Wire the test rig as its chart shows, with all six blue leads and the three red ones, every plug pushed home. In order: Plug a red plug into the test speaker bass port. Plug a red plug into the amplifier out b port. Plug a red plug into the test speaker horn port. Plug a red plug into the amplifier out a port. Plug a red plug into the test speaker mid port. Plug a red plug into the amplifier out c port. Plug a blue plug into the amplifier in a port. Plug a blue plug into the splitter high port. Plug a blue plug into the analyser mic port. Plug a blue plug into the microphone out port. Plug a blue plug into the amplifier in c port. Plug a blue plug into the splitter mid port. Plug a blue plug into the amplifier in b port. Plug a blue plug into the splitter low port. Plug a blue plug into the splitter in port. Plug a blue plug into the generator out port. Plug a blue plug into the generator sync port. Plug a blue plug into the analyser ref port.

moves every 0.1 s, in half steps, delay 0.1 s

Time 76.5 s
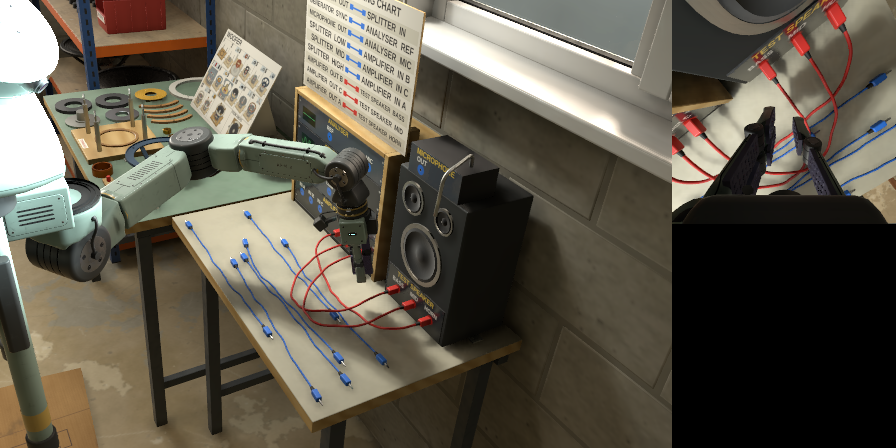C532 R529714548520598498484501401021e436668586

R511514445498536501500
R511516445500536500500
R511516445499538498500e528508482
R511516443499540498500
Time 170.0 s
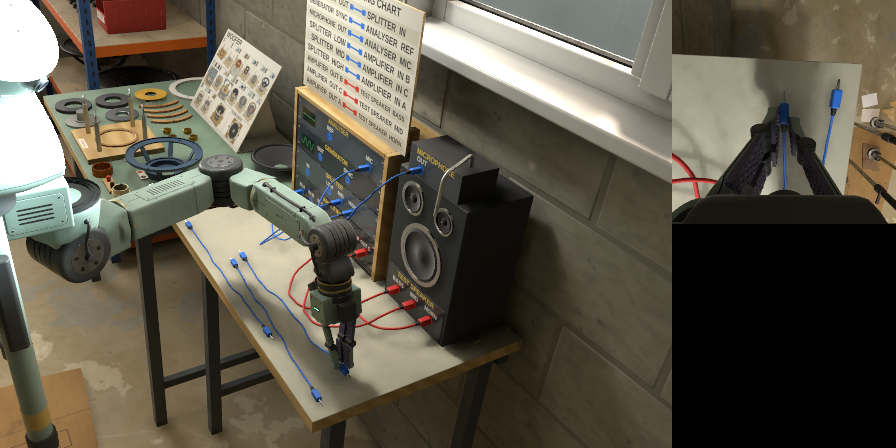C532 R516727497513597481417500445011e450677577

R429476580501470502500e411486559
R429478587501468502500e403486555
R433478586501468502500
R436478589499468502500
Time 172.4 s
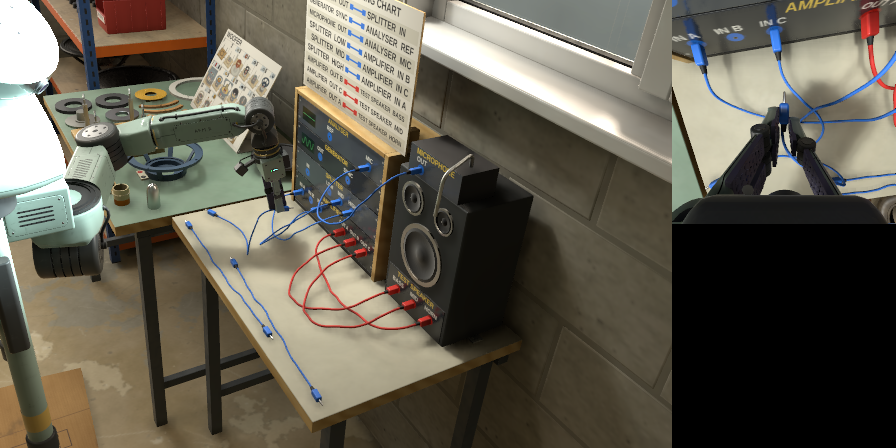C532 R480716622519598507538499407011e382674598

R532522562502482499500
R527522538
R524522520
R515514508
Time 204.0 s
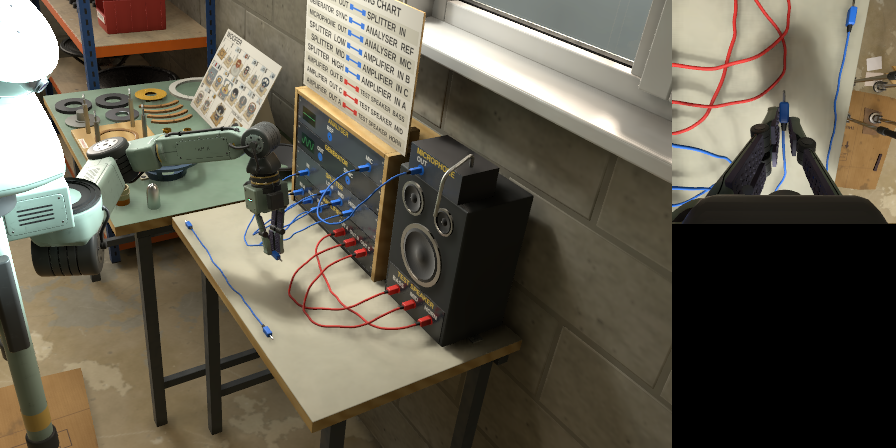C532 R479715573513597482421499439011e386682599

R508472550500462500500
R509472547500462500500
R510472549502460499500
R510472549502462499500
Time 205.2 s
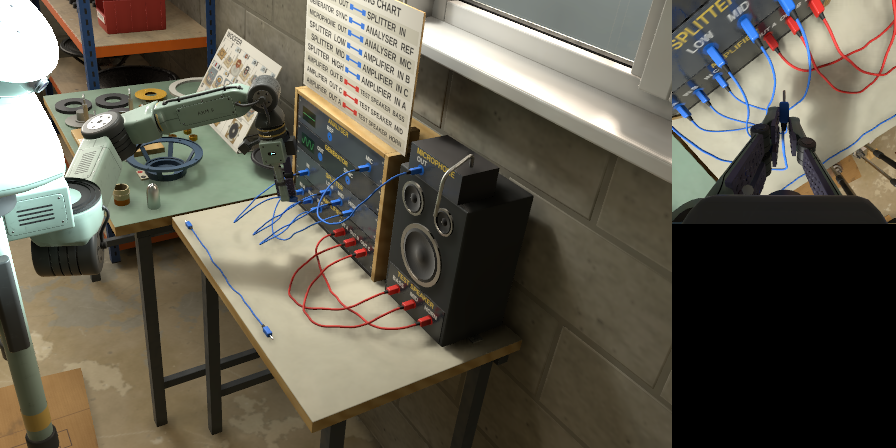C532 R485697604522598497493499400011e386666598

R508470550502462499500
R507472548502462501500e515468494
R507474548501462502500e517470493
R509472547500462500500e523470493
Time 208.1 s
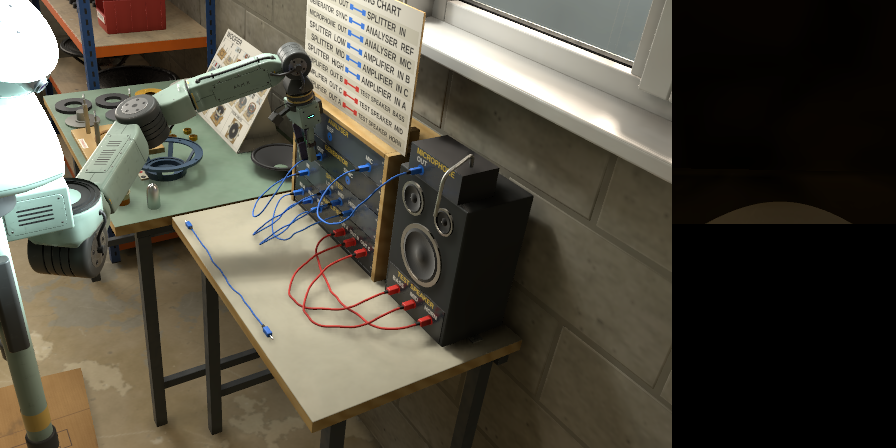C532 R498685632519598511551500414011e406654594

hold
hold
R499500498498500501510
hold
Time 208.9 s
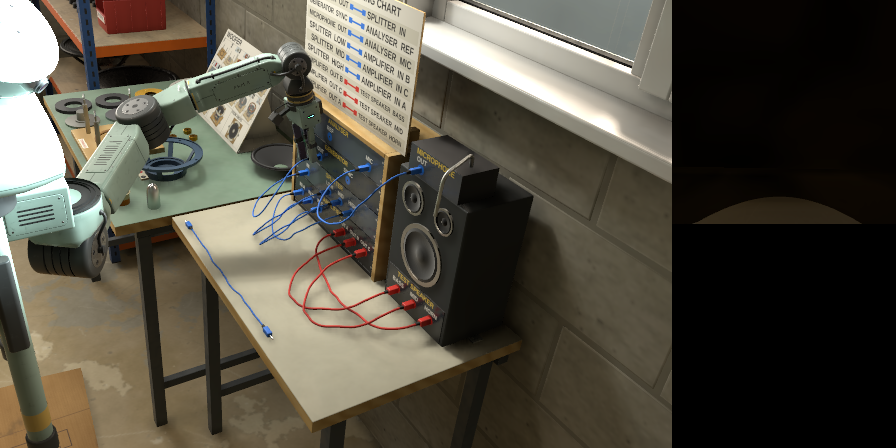C532 R497685632518598510551500414021e406655594

R470472475500504500500
R465478456500510500500
R469494436500520500500e447498505
R478510423500530500500
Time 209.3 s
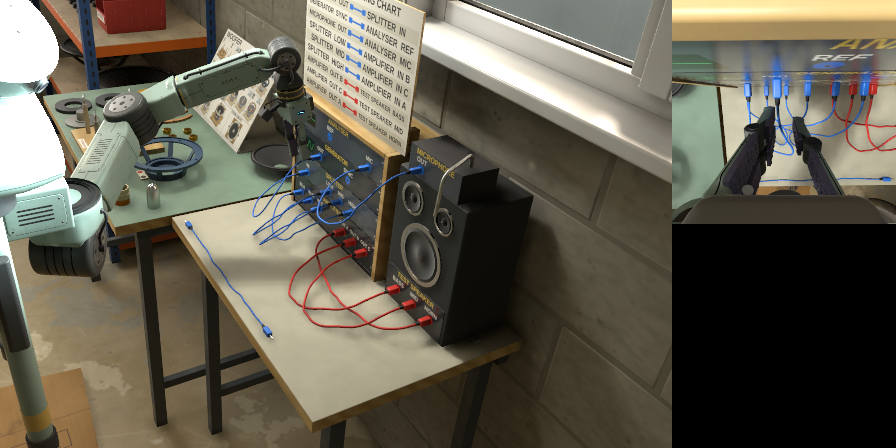C532 R491681625519598510547500412021e400653595

R486522413500536500500
R491528409498540501500
R491530409498540501500e479522506
R491530411498538501500e483520505
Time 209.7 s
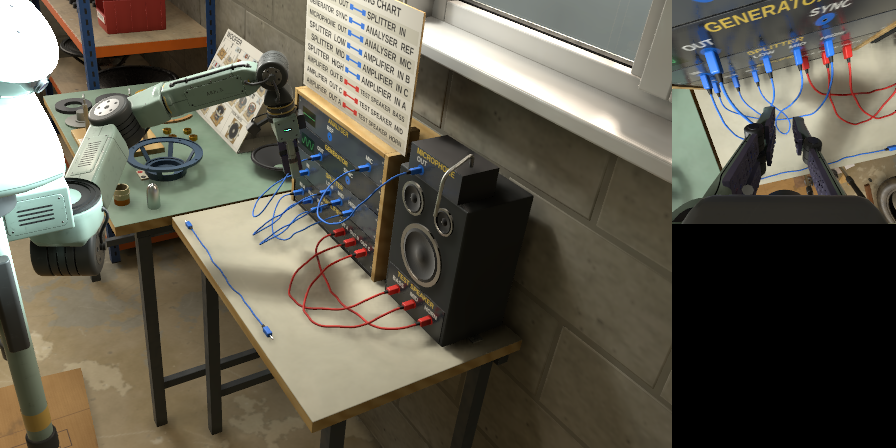C532 R488685607521598506523501403021e392657596

R489532412498538501500e483524505
R490532413498538501500e489526505
R490534413498538501500e495528505
R489536412498540501500e502530506
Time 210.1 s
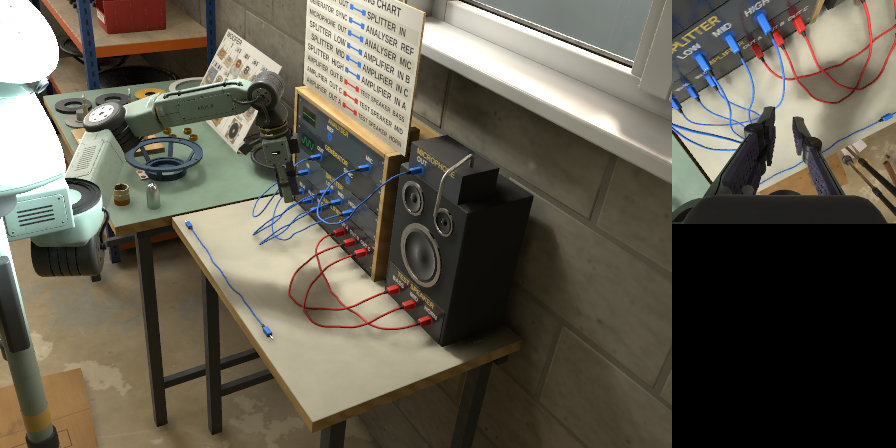C532 R486692589522598500496501400021e388661597

R490538413498540501500e504530505
R490540413498538501500e507528504
R490540415498538501500e509526504
R490540415498538501500
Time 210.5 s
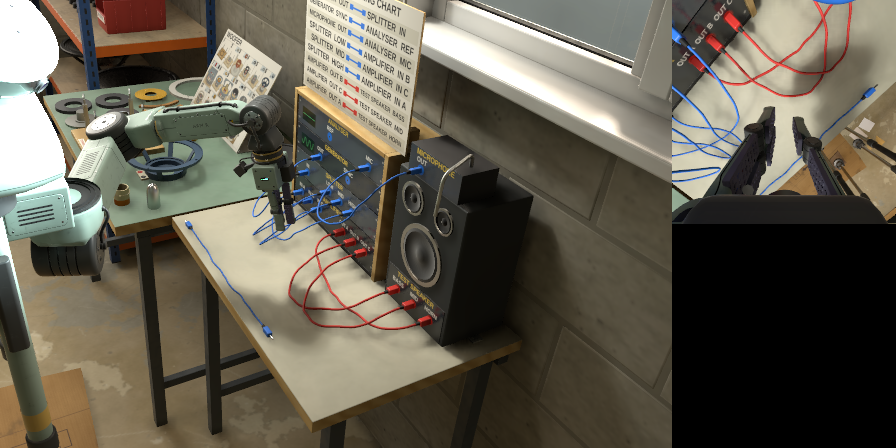C532 R484700571521598493469500405021e388667598

R489542418498538501500
R489544418500538500500
R490544420500538500500
R491546417498538501500e530526502
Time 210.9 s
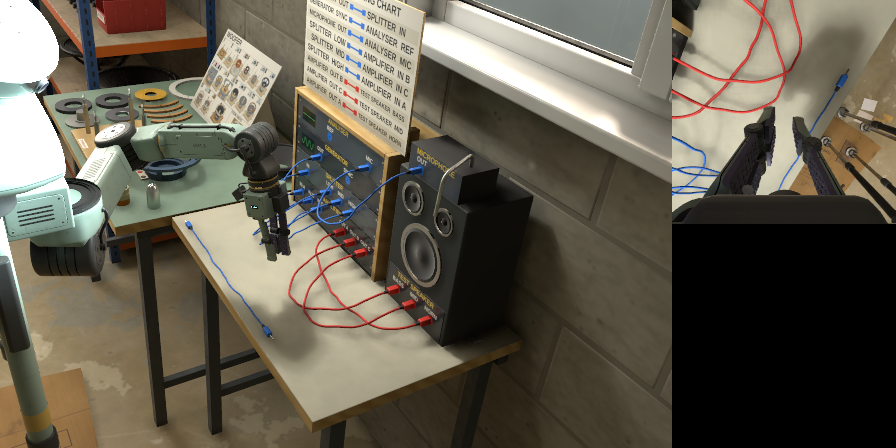C532 R482708553518598488444501417021e392673599

R492546419498538501500
R490546422500538500500
R490544428500534500500
R492540436498530501500
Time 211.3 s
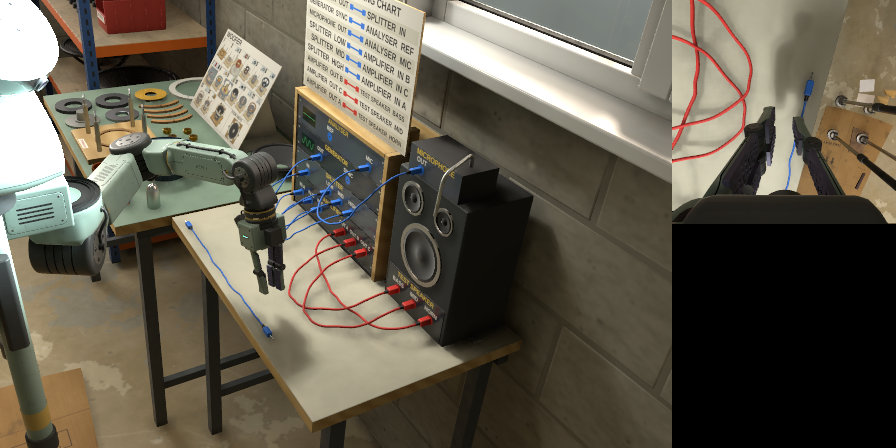C532 R480718537514598484424500436021e399678599

R494532450498524501500
R495522466500518500500
R496512480499510498500
hold
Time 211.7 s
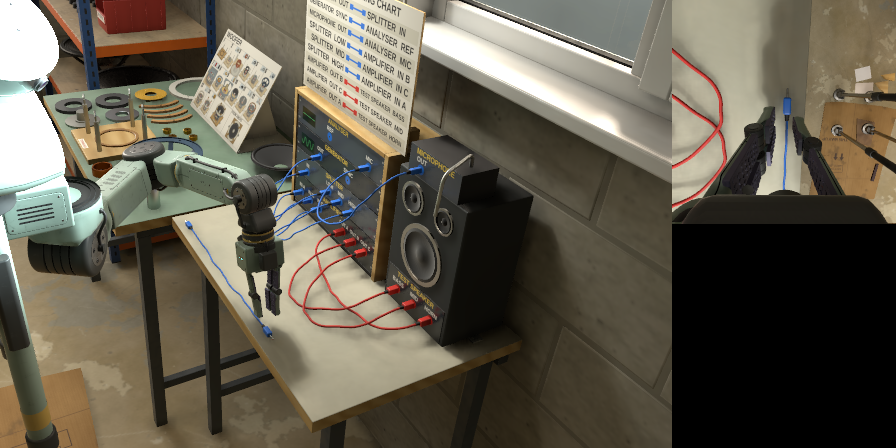C532 R479724527511598481414500449021e406683598

R499502498
R500500500e498490501
Re500494500
hold
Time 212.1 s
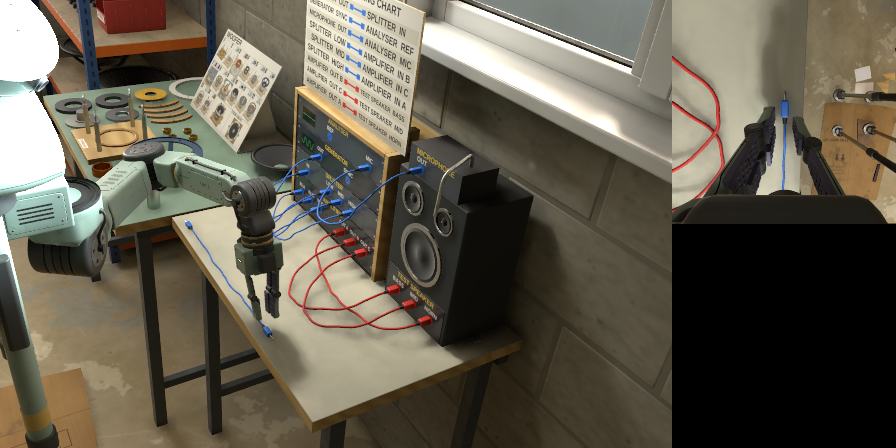C532 R479725527512597481414500449021e406683598

hold
R500512500498502501500
R500526500
R500530500498500499500
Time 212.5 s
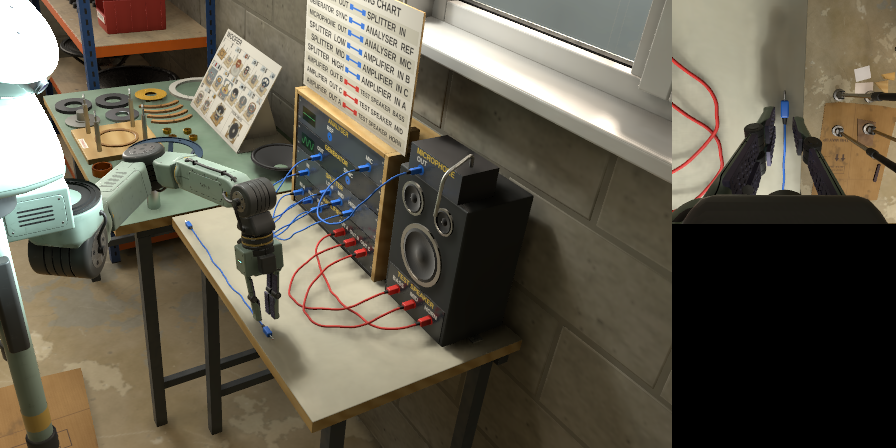C532 R479726527511597480414500450021e406684598

R500526500
R500522500
R500518500
R500512500
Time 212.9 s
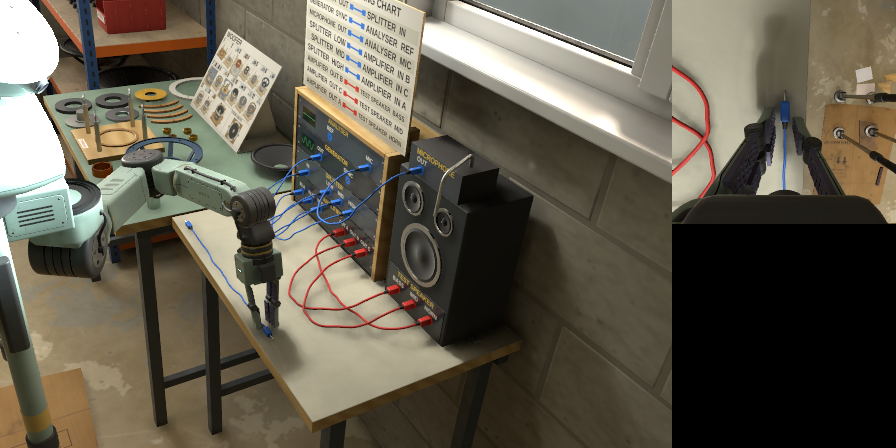C532 R479731527512597479414500449021e404688598

hold
hold
R500500500500500500479
hold
hold
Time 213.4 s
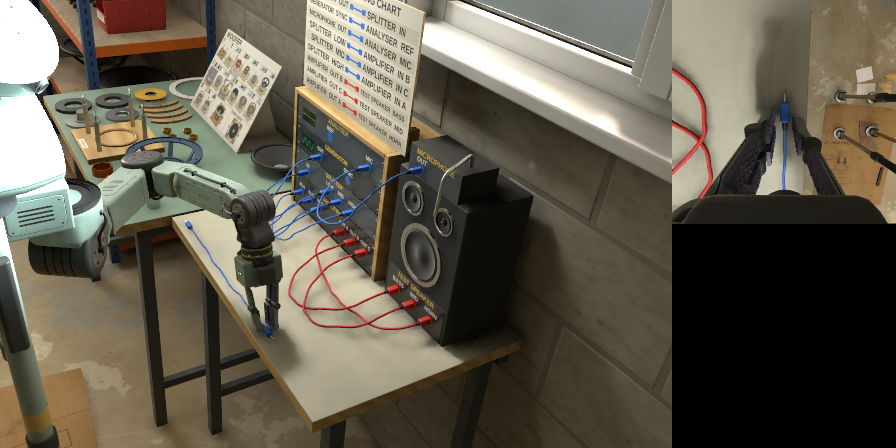C532 R479732527512597479414500449019e404688598

hold
hold
hold
hold
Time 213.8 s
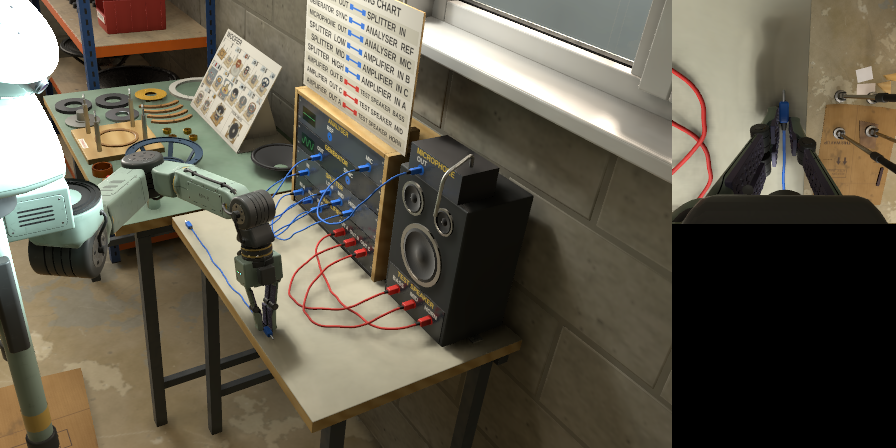C532 R479732527512597479414500449011e404688598

hold
hold
hold
R499480502500498500500
R496462509500494500500e496474501
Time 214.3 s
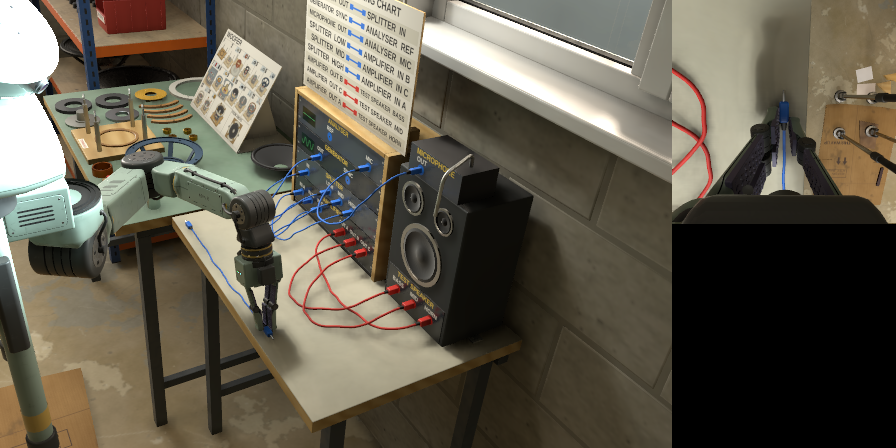C532 R479732527512597479414500449011e404688598

R487460529501484502500e473470506
R478468548501474502500e444480508
R474470562500466500500e431486505
R474468563500464500500e430486503
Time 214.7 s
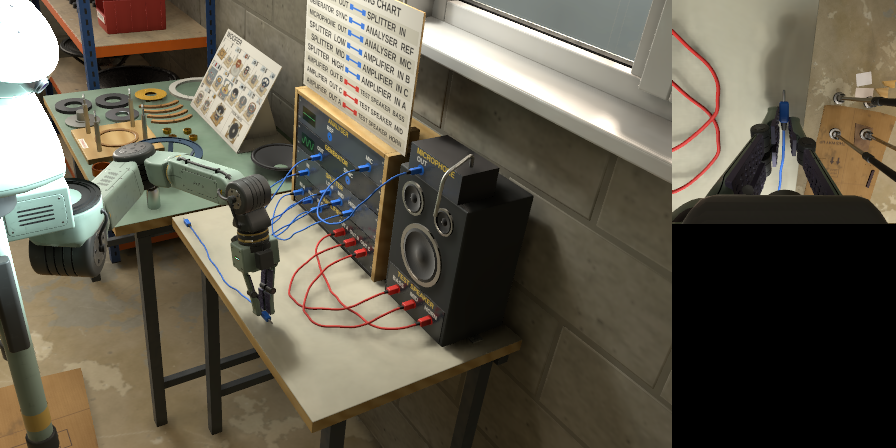C532 R476725532514597481420500440011e398684599

R481466566501464502500e440482500
R489462565501464502500e451476502
R498460565501462502500
R504458565500462500500
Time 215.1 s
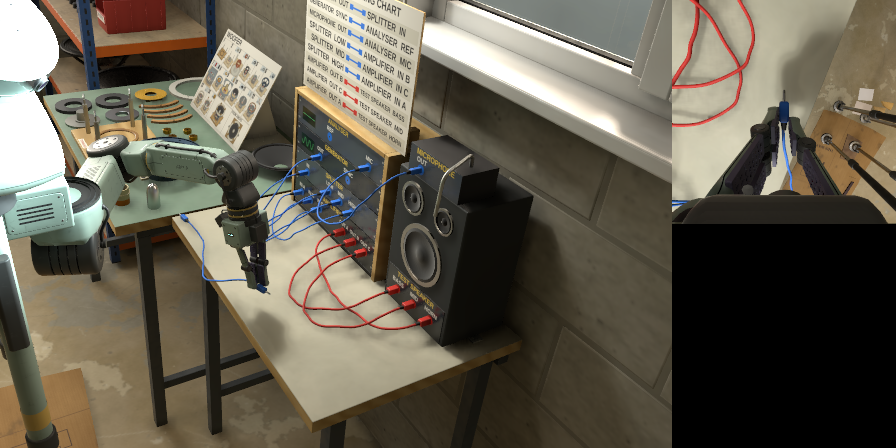C532 R472718546518597485438500422011e385680599

R513456561500464500500
R519456561500462500500
R527456559501462502500
R535456557502462501500e512454499
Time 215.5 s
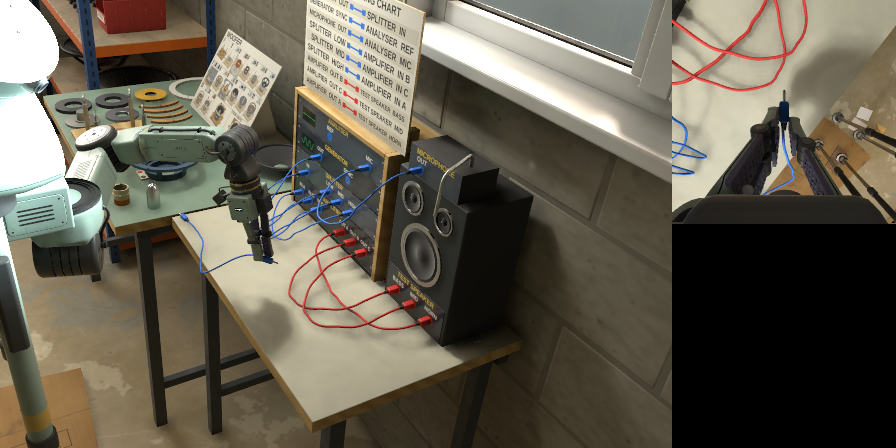C532 R474709559521597490462499408011e381675598

R540456553502462499500
R542458553502462499500
R543460550500464500500
R546462551500464500500
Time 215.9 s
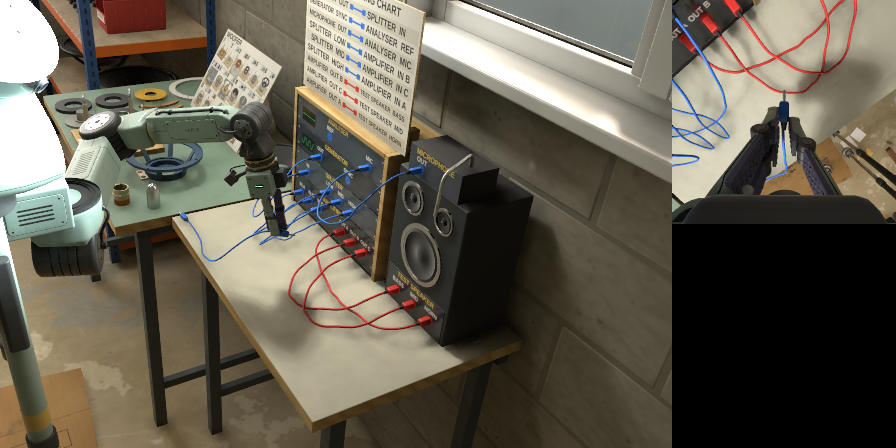C532 R482699570522597497488499401011e386666598

R550464550502462499500e540462493
R550466552502462499500e539460491
R550468552502462499500e538460489
R549470555502462499500
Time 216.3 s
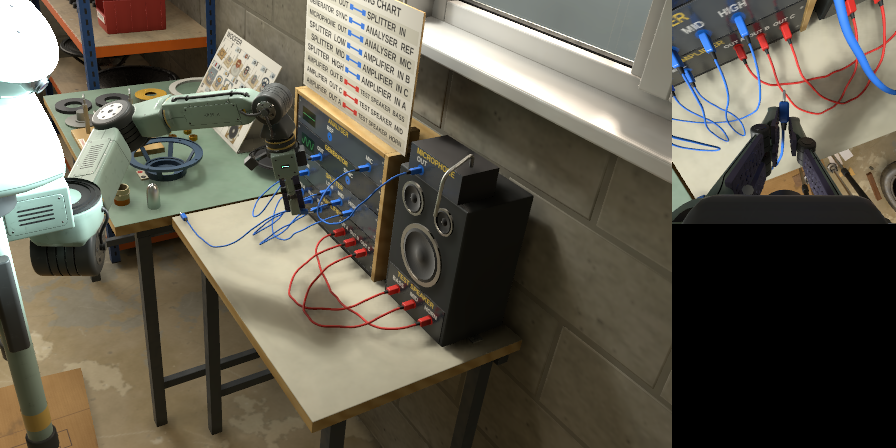C532 R492692581522598503515499401011e394658596

R547474555502462499500
R545478556500466500500
R541484549502472499500
R539490541502480499500
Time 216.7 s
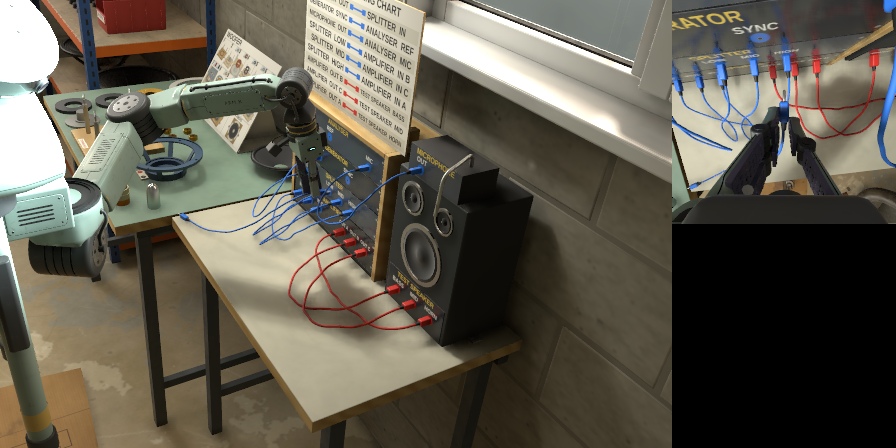C532 R502686593520598508540499409011e403653594

R535496529502488499500e533492491
R529502521e525496493
R517504510e513498496
hold
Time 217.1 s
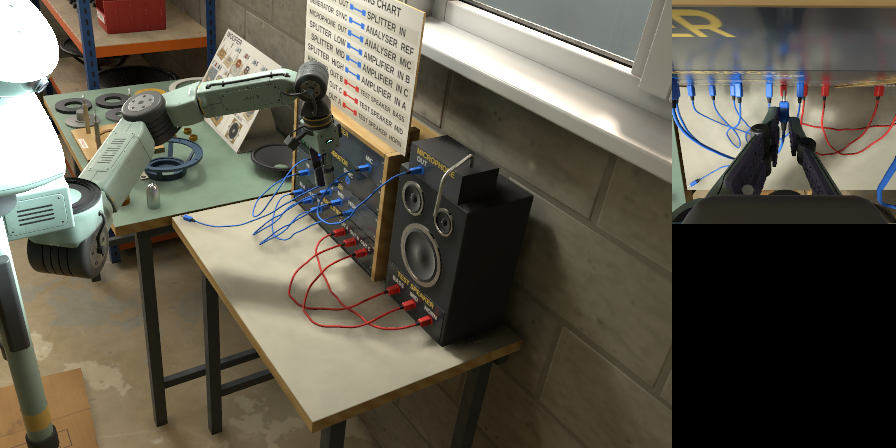C532 R509685599519598510550500413011e411651592

hold
hold
R500500500
hold
